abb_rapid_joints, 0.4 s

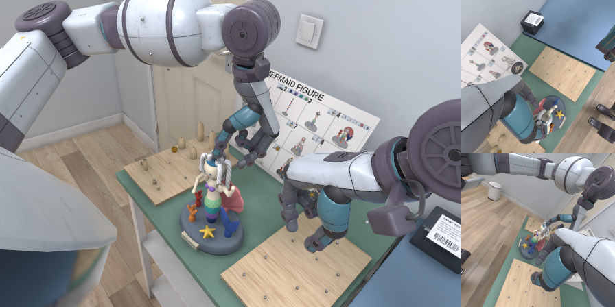R joints 150 55 -88 128 116 -62 -4, 518 -59 272, 0 -2 -100, 19 98 -2, 8, tips 21 38 153, 23 78 155, 9 54 92. L joints 145 51 -89 116 106 -96 42, 581 164 243, -50 20 -84, -76 35 54, 27, tips 21 -25 153, 22 -91 155, 9 -55 92. Torso joints 292. Camera 239 -167 609, 57 56 -60, 74 -67 8
T_ROB_R: MoveAbsJ [149.5,55.2,-88.4,128.4,116.5,-62.1,-4.4], vmax, fine, tool0;
T_ROB_R: g_MoveTo 7.5;
T_ROB_R: Set_thumb [21.3,38.4,153.0];
T_ROB_R: Set_index [23.3,78.4,155.1];
T_ROB_R: Set_middle [8.9,54.3,92.4];
T_ROB_L: MoveAbsJ [145.0,51.2,-88.6,115.5,106.4,-95.6,42.1], vmax, fine, tool0;
T_ROB_L: g_MoveTo 27.4;
T_ROB_L: Set_thumb [20.9,-25.3,152.7];
T_ROB_L: Set_index [21.9,-91.1,154.5];
T_ROB_L: Set_middle [8.7,-55.0,91.8];
Set_torso [291.6];

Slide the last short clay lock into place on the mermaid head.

T_ROB_R: g_MoveTo 7.6;
T_ROB_R: Set_thumb [21.3,38.3,153.0];
T_ROB_R: Set_index [23.2,78.5,155.1];
T_ROB_R: Set_middle [8.9,54.3,92.5];
T_ROB_L: MoveAbsJ [145.0,50.4,-88.9,115.2,106.3,-96.5,42.1], vmax, fine, tool0;
T_ROB_L: g_MoveTo 27.2;
T_ROB_L: Set_index [21.8,-91.2,154.5];
T_ROB_L: Set_middle [8.7,-54.7,92.7];
